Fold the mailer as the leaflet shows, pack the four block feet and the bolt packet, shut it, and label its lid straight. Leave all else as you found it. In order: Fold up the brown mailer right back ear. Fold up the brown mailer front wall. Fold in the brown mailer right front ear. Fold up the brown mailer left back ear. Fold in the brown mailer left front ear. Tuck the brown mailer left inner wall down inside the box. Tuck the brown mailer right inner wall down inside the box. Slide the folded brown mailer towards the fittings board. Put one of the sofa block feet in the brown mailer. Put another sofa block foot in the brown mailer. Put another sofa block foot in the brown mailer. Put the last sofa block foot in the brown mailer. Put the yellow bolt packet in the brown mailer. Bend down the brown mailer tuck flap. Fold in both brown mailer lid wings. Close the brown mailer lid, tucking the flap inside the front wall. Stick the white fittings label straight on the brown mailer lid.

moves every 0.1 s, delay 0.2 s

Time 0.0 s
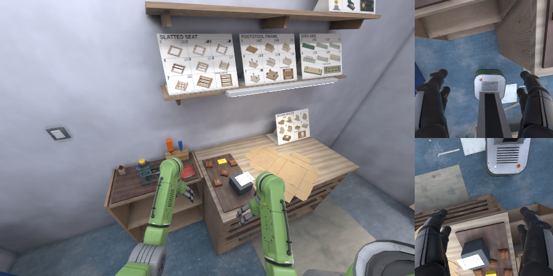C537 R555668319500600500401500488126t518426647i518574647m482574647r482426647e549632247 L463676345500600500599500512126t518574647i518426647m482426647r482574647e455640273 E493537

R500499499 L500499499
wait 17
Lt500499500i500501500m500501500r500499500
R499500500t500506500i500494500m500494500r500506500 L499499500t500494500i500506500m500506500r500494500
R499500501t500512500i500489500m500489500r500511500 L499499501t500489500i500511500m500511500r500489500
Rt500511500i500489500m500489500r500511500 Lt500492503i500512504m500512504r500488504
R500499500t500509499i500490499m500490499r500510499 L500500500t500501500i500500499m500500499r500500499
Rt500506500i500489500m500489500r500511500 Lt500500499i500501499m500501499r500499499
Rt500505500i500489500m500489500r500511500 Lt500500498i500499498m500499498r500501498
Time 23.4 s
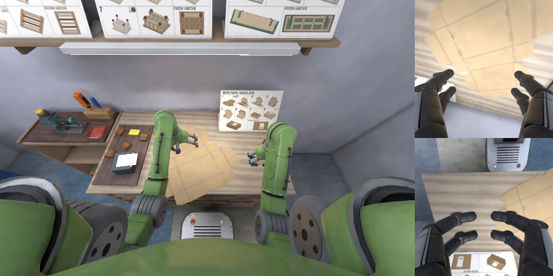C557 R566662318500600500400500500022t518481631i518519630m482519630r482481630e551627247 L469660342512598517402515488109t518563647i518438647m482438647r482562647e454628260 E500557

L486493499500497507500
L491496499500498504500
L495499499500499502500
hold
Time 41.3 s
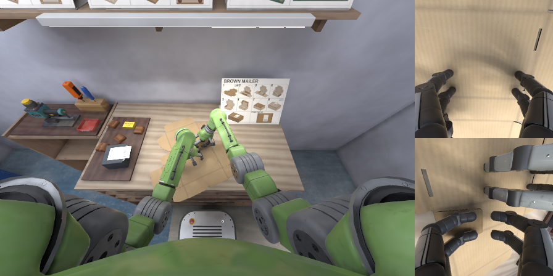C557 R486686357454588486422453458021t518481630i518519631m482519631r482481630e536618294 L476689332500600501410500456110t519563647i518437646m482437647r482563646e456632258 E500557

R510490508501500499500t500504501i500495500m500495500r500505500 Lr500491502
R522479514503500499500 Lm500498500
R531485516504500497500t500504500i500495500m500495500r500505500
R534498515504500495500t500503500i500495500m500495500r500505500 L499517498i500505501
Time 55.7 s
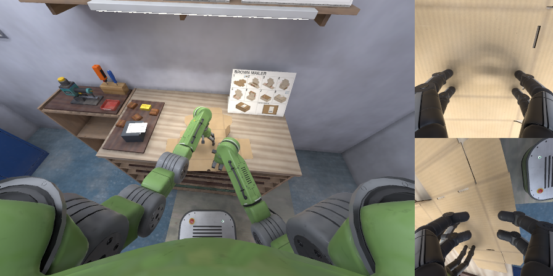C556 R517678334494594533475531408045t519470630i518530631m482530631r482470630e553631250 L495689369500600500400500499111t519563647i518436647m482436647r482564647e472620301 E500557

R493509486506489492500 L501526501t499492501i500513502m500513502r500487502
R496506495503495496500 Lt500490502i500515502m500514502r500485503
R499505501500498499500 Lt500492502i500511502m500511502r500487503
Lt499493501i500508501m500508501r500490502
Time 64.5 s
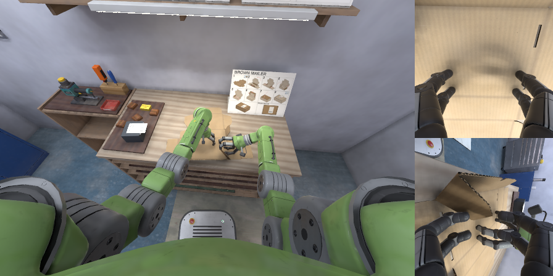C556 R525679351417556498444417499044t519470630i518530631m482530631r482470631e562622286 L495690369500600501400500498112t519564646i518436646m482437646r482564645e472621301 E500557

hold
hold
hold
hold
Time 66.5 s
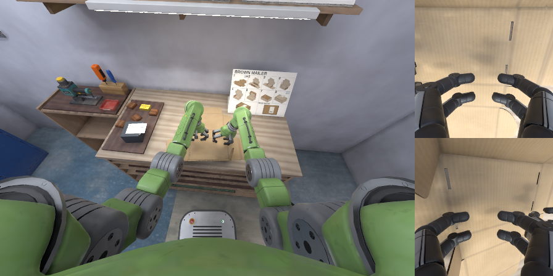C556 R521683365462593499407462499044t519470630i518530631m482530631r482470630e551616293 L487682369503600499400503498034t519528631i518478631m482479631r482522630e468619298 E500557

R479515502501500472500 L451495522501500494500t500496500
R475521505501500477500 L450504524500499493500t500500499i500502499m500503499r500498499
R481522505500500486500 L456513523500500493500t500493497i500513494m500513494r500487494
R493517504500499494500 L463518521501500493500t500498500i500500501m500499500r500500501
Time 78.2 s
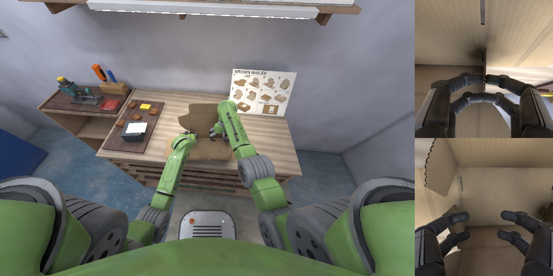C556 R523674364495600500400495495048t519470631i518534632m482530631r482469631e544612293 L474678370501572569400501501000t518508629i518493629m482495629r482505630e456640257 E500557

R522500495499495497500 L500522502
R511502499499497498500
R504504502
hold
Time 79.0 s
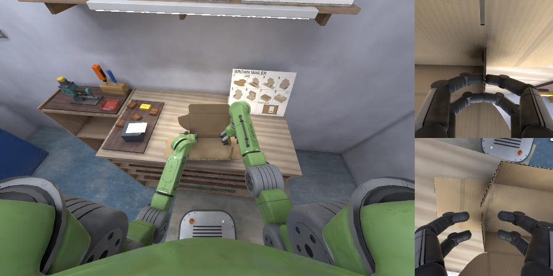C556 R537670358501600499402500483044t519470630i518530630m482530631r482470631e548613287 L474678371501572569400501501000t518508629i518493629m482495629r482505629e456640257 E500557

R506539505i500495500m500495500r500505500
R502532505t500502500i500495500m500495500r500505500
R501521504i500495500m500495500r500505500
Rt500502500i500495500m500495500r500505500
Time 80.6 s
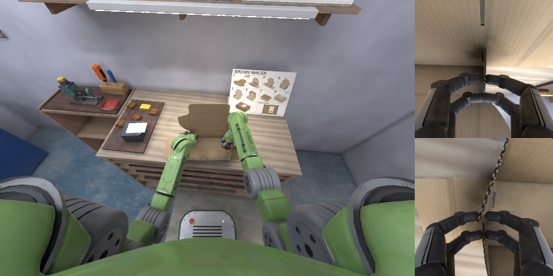C556 R537685358500600500400500492006t519487631i518509631m482508631r482491631e548618287 L474678371501572570400501501000t518508629i518493629m482495629r482505629e456640257 E500557

R496505504499503500500t500501499i500498498m500495497r500505497
Rt500503497i500493495m500490495r500511495
Rt500506495i500489492m500486492r500514492
Rt500507495i500489493r500514492
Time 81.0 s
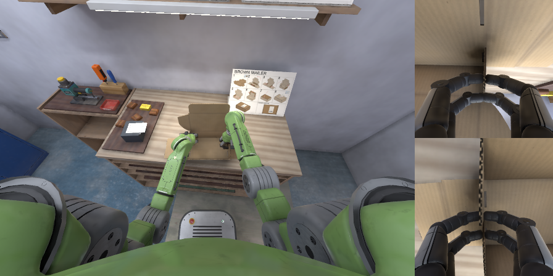C556 R534685359500600500400500499000t519490631i518506631m482507631r482491631e547618287 L474678371501572570400501501000t518508629i518493629m482495629r482505629e456640257 E500557

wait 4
R500504503
hold
hold
hold
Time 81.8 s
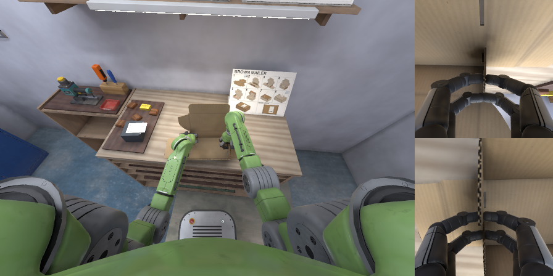C556 R534685358500600500400500499000t519491630i518505630m482507631r482492631e547618287 L474678371501572570400501501000t518508629i518493629m482495629r482505629e456640257 E500557

R501510505
R501516506500500501500
R501521505
R501525505 L501521504
R502526504 L501521505
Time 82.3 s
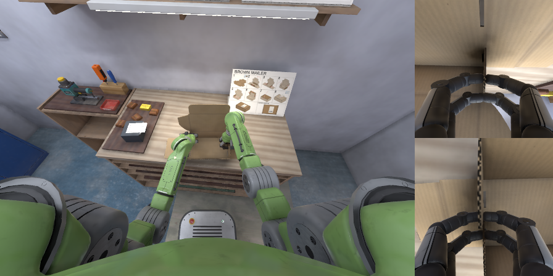C556 R534686359500600501400500499000t519491629i518505629m482507631r482492630e547618288 L474679371501572570400501501000t517507629i518493629m482494629r482505629e456640257 E500557

R502525502
R501521501 L501522504
R501517500
hold
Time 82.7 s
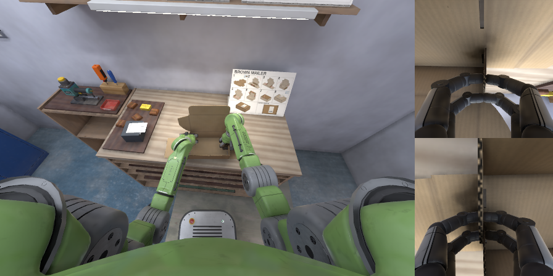C556 R534691361499600502400499499000t519491629i518505629m482507630r482493629e547619290 L474679371501572570400501501000t517507629i518493629m482494628r482505629e456640257 E500557

hold
R501517500
R501518500
R501518500
hold
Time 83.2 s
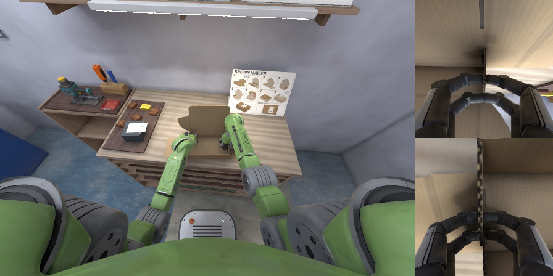C556 R534691361499600502400499499000t519491629i518505629m482507630r482492629e547620290 L474679371501572570400501501000t517508629i518493629m482494628r482505629e456640257 E500557

hold
hold
R501517499 L501519505t501492495i500513492m500515492r500485492
R501518499 L501517505t500501500i500501500m500501500r500499500
R502519499 L501515505i500499500m500500501r500500501
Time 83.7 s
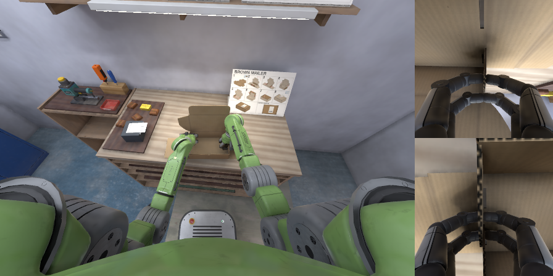C556 R534692361499600502400499499000t519491629i518505629m482507630r482492629e547620290 L474679371501572570400501501000t517508629i518493629m482494628r482505629e456640257 E500557

L501512504t500502500i500498500m500499501r500501501
R501516499 L501509504t500502500i500498500m500498502r500502502
R501517498 L500504504t500503500i500497500m500498502r500503502
L499484504t500509501i500491501m500490503r500513503
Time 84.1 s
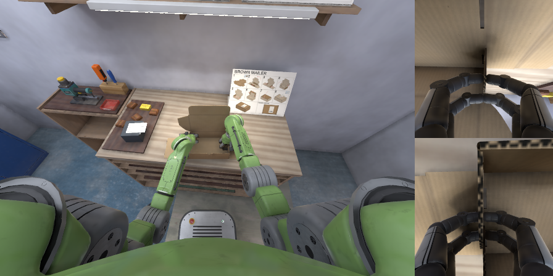C556 R534693361499600502400499499000t519491629i518505629m482507629r482492629e548620289 L474679370501573569400501501001t518509630i518492629m482494627r482505627e457640257 E500557

L498465505t500513501i500486501m500485502r500519503
L499473504t501517500i500482500m500481501r500520501
Li500486500m500485500r500514500
Lm500491500r500508500
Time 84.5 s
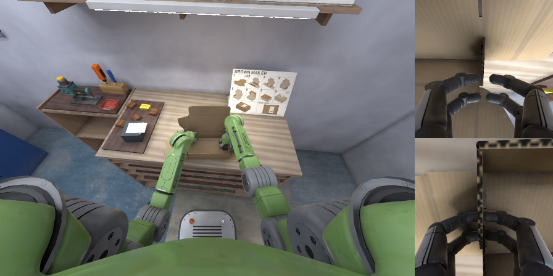C556 R534693360499600502400499499000t519491628i518504628m482507629r482492629e548620287 L473670370501574568400501501018t518518631i518484630m482485630r482516630e457638257 E500557

Lt500502500
hold
hold
hold
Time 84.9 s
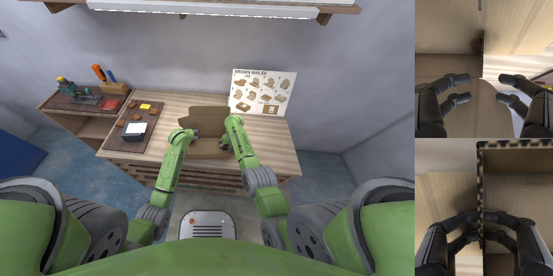C556 R534693360499600502400499499000t519491628i518504628m482507629r482492629e548620287 L473668370501574567400501501044t519530630i518471630m482471630r482529631e457638258 E500557

L502504505
R501517498 L503505506
hold
R501518498
hold
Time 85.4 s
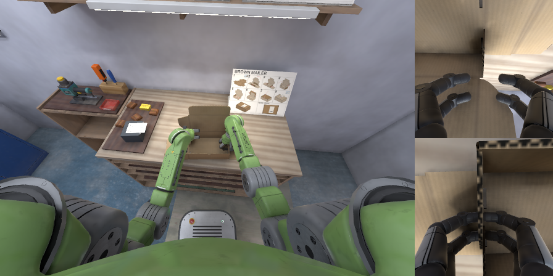C556 R534693360499600502400499499000t519491628i518504628m482507629r482492629e548620287 L473668371501574567400501501044t518530630i518471630m482470630r482530631e457638259 E500557

hold
L502503498488501497500t500502500i500497500m500497500r500502500
L502501493476502494500
L502499492471502493500r500502500
L502499491470502493500
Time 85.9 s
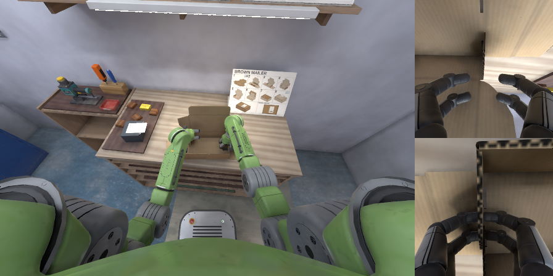C556 R534693360499600502400499499000t519491628i518504628m482507629r482492629e548620288 L473669370503578562400503501045t518531630i518470630m482470630r482530631e458637261 E500557

L502499491470503493500
L501499491472503492500
L497498486478503487500
L493497480484502482500
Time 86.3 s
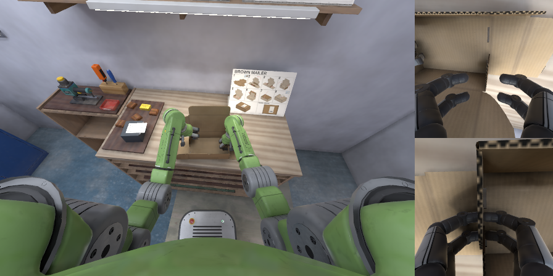C556 R534693360499600502400499499000t519491628i518504628m482507629r482492629e548620288 L474668363514596524401515501048t518532630i518468630m482468630r482532631e458628278 E500557

L489496473491502477500
R501517498 L486496468496501472500
L486500464499500470500
L488504462499500471500
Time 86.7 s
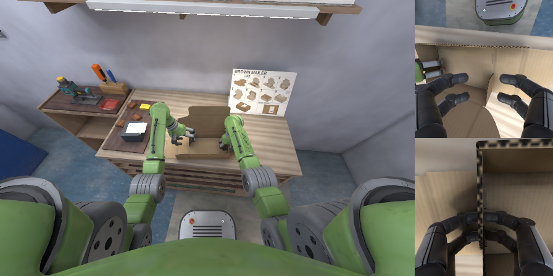C556 R534693360499600502400499499000t519491628i518504628m482507629r482492629e548620287 L472665352539592501408539499049t518532630i518468630m482468630r482532631e453623280 E500557

L491509463499501472500
L493516467499501475500
L498533480500500484500
R502518498 L502546496
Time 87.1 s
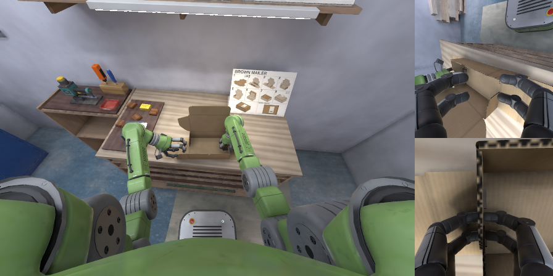C556 R534693360499600502400499499000t519491628i518504628m482507629r482492629e548620288 L467665335574567501433574499049t518532630i518468630m482468630r482532631e449625266 E500557

L505533515
L506514529
L506505535
L508503534
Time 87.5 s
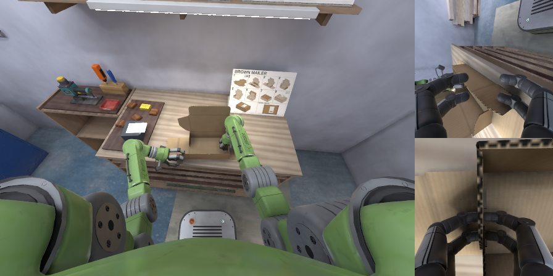C556 R534693360499600502400499499000t519491628i518504628m482507629r482492629e548620288 L467678332583555501445583499049t518532630i518468630m482468630r482532631e447630266 E500557

L515502529
L521503522
L525503519
L526503518
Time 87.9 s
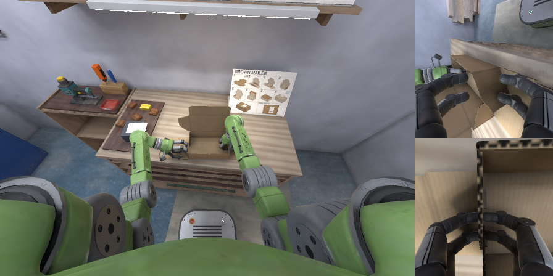C556 R534693360499600502400499499000t519491628i518504628m482507629r482492629e548620288 L471678345583555501445583499049t518532630i518468630m482468630r482532630e445629276 E500557

L529503512
L532503506
L531504501
L522503499t500499501
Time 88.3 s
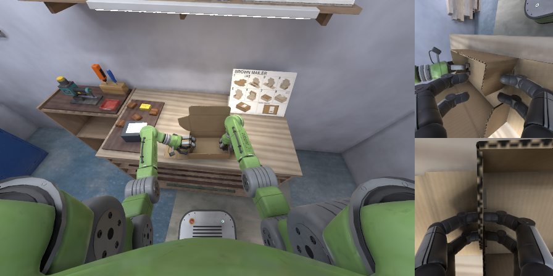C556 R534693360499600502400499499000t519491628i518504628m482507629r482492629e548620287 L482678350583556501444583499049t518533630i518468630m482468630r482532630e448629280 E500557

L492503503
L464503508499500502500t500499501
R501518498 L459500510499500511500
L467497510500500521500
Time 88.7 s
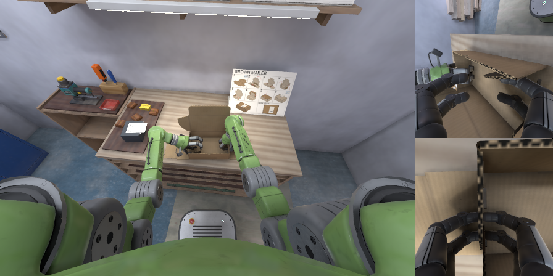C556 R534693360499600502400499499000t519491628i518504628m482507629r482492629e548620288 L488678350583556501444583499048t518532631i518468630m482468630r482532630e450630278 E500557

L472496509500500526500
L472496509499500527500t500500499
L469500510499500525500
L466507511499500523500
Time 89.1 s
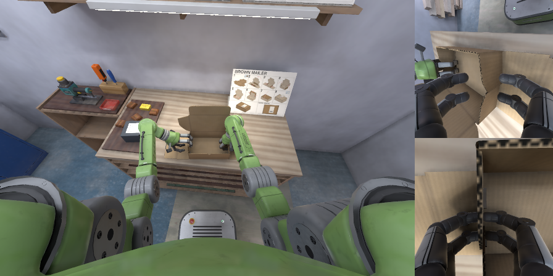C556 R534693360499600502400499499000t519491628i518504628m482507629r482492629e548620288 L472676353566575502425566499048t518532631i518468630m482468630r482532630e448627280 E500557

L463515510499500519500
L461521510499500516500
L461523509500500514500
L466521509500501512500
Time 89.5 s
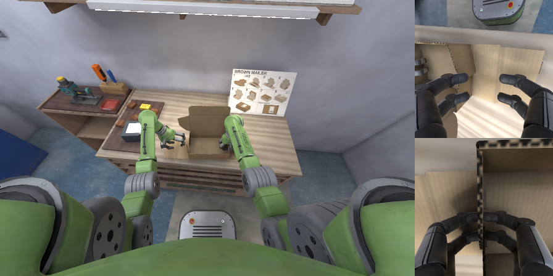C556 R534693360499600502400499499000t519491628i518504628m482507629r482492629e548620288 L456679356538592501408538498048t518532630i518468630m482468630r482532630e448625284 E500557

L477515507500500508500
L489509505500500505500
L496506503
hold
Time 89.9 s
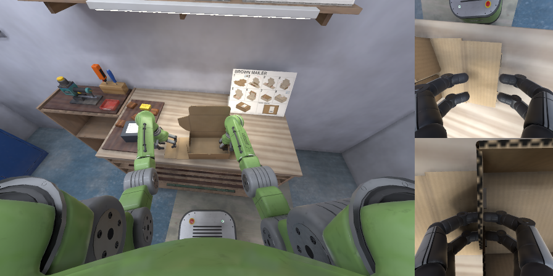C556 R534693360499600502400499499000t519491628i518504628m482507629r482492629e548620287 L441686358523597500403523499048t518532630i518468630m482468630r482532630e446626287 E500557

hold
hold
L500513504500499500500
L501522504
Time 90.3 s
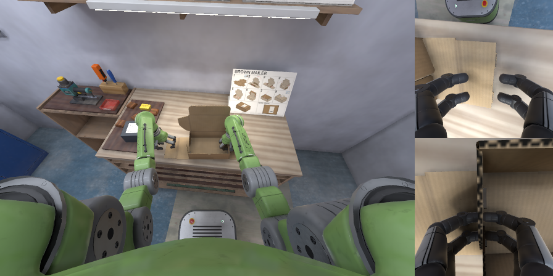C556 R534693360499600502400499499000t519491628i518504628m482507629r482492629e548620287 L440687358521598500402521499048t518532630i518468630m482468630r482532630e446626287 E500557

L508516503500500496500
L514505504500500491500
L511501503500500490500
L504501503500500490500t500500501
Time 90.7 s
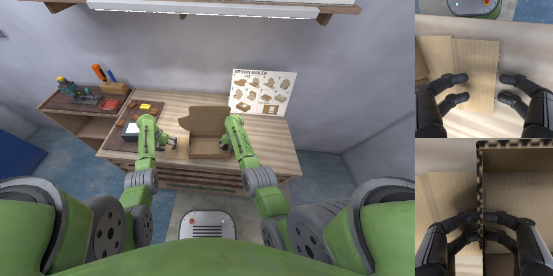C556 R534693360499600502400499499000t519491628i518504628m482507629r482492629e548620287 L442691358525597501403525498048t518531630i518468630m482468630r482532630e446627287 E500557

L501501503500499489500
L501501503500500487500t500497500
L501500503499500485500r500498500
L501498503499500483500t500496500
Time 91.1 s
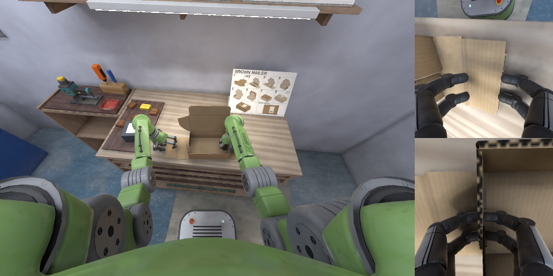C556 R534693360499600502400499499000t519491628i518504628m482507629r482492629e548620288 L443689358539592501408539498051t518535631i518468630m482468630r482533631e443626288 E500557

L501496503500500483500
L502493503500500483500t500495499r500497500
L504489503500500482500
L506487503500500483500t500494499
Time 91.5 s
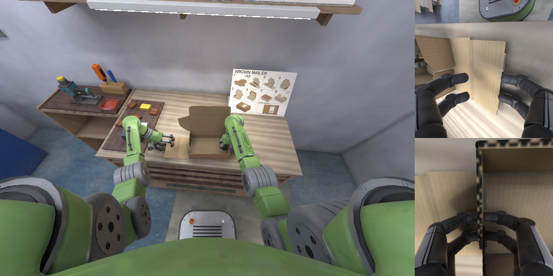C556 R535693360499600502400500499000t519491628i518504628m482507629r482492629e549620287 L443686358559581501419559498051t518535631i518468630m482468630r482534631e438623291 E500557

L508487503500500485500t500494499r500497500
L511488504500500487500r500497500
Re498503490 L516488504500500490500t500496500e499501492
L519489503499500493500r500499501
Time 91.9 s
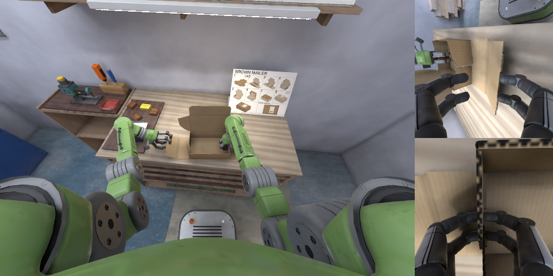C556 R535693360499600502400499499000t519491628i518504628m482507629r482492629e549620287 L444678358575566502434575499047t518531630i518468630m482468630r482531630e433620294 E500557

L520495503499500494500t500500501r500501502
L518502503t500502501
L505508503499500505500t500504503r500504503
L491512503499500515500t500505503r500506503
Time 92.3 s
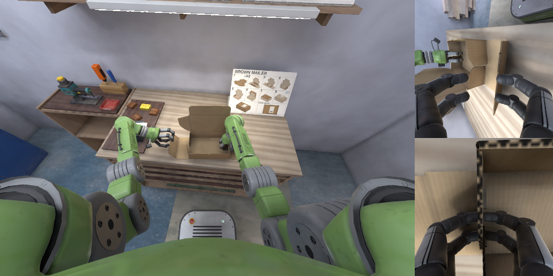C556 R534693360499600502400499499000t519491628i518504628m482507629r482492629e548620288 L450672359581559502441581499043t518527629i518468630m482468630r482527628e434619293 E500557

L486514503499500520500t500506504r500507504
L487517502499501521500r500506503
L488519502499501522500
L489521503499500522500t500500499r500500499
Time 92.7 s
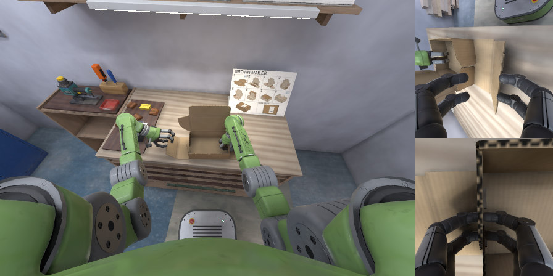C556 R534693360499600502400499499000t519491628i518504628m482507629r482492629e548620288 L446676358566576502424566498048t519532632i518468630m482468630r482532632e436620291 E500557

L495526504500500522500r500498498
L504530503500500520500
L522522503500499513500t500500499
L537510504
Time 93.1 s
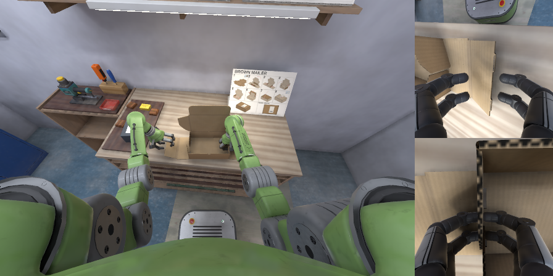C556 R534693360499600502400499499000t519491628i518504628m482507629r482492629e548620288 L442685358538592501408538499049t519532631i518468630m482468630r482533631e442624289 E500557

L537505503500500503500
L530503503499500504500
L523499504499500504500
L520495504500500504500
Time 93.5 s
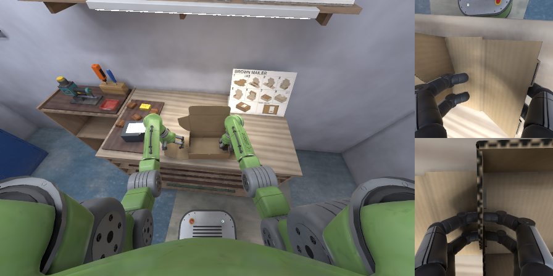C556 R534693360499600502400499499000t519491628i518504628m482507629r482492629e548620288 L455689358528596501404528498049t518532631i518468630m482468630r482532631e449627286 E500557

L518489503t500497500
L517484503
L518482503499500497500t500496499r500496499
L519481504499500495500t500495499r500495499
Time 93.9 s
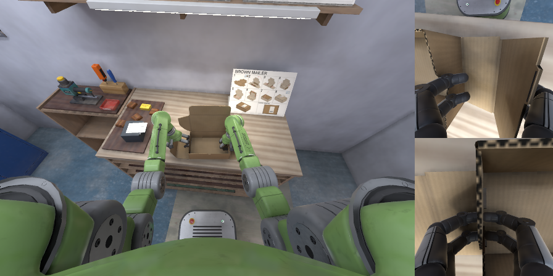C556 R535693360499600502400500499000t519491628i518504628m482507629r482492629e548620288 L461684358523597501403523498051t519535631i518468630m482469630r482535631e453626285 E500557

L519482504499501491500t500494499
L517485503499501488500r500496500
L510493503500500491500t500496500
L504500504
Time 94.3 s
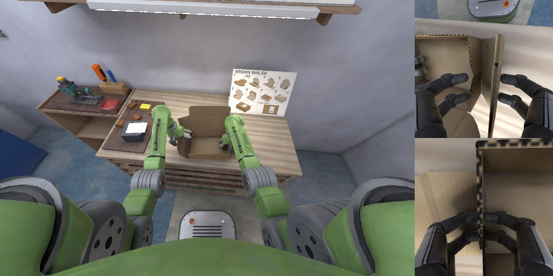C556 R534693360499600502400499499000t519491628i518504628m482507629r482492629e548620288 L468674359532595501405532498048t519532630i518468630m482468630r482531630e454623286 E500557

L502502504r500500501
Lr500502501
L499503503499500498500t500497500i500503500m500503500r500497500
L486504503499500489500t500498500i500505500m500505500r500495500
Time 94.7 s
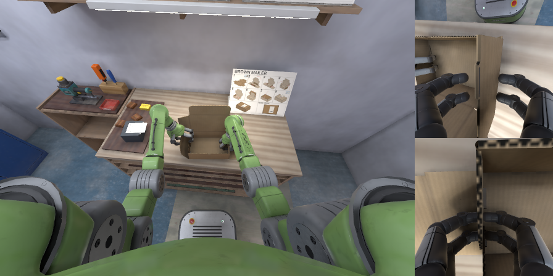C556 R534693360499600502400499499000t519491628i518504628m482507629r482492629e548620288 L470672359537593501407537498047t519530630i518468630m482468630r482530631e453622285 E500557

L472505503499500480500t500499500
L466502502499500476500i500505500m500505500r500495500
L468498502500500476500i500505500m500505500r500501500
L472491503500500476500i500502500m500502500r500499499
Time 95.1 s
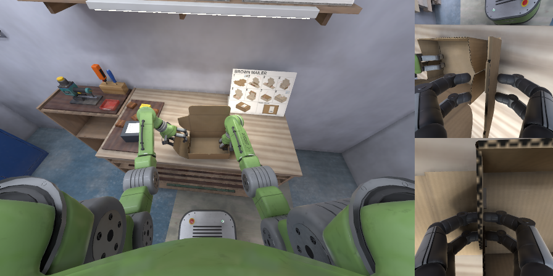C556 R534693360499600502400499499000t519491628i518504628m482507629r482492629e548620288 L462672358555583500417555498041t519529631i518472630m482472630r482527631e447622286 E500557

L474487504500500477500t500492497i500510496m500510496r500488495
L469500504500499485500t500485494i500519490m500519490r500477489
L465519504500499493500t500496501i500500501m500500501r500499501
L474535503t500499501i500502501m500502501r500500501
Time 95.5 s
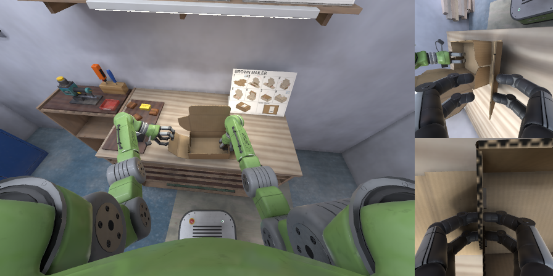C556 R534693360499600502400499499000t519491628i518504628m482507629r482492629e548620287 L449666358581559501441581499029t519524629i518479628m482480628r482520628e435617292 E500557

L490541504499500500500t500505504i500490506m500490506r500512506
L515531504
L536517504500500501500
L546510503t500501500
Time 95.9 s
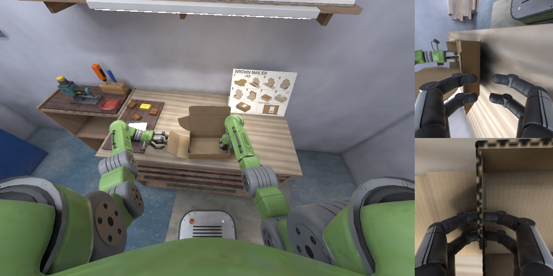C556 R535693360499600502400499499000t519491628i518504628m482507629r482492629e548620287 L442679358584555501445584498025t519521630i518481629m482481629r482519629e427617298 E500557

L547506503i500499500m500499500
L539499504499500502500
L531492504500500503500
L534492503500500507500
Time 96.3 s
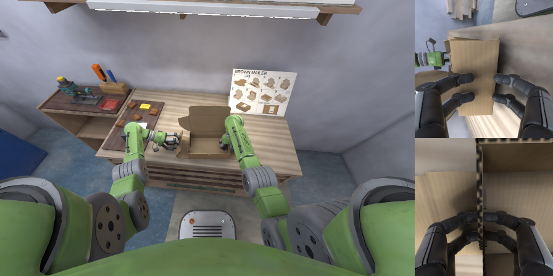C556 R534693360499600502400499499000t519491628i518504627m482507629r482492629e548620287 L459680358583556501444583499029t519523630i518477630m482477630r482522630e436623294 E500557

L539497503499500513500t500502504i500500501r500503504
R501519498 L538505502498500520500t500505506r500506506
L530510503498501524500
L517509504499500526500r500501500
